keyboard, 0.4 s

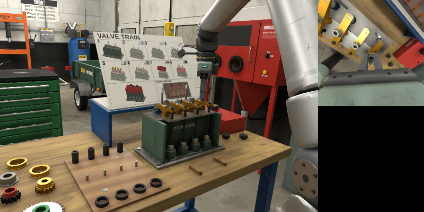R 163 176 825, 0 100 0, 22 0 98, 16. Base. Camera 366, 1 26 97, 100 -4 0

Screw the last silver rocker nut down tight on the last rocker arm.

> e46 x16
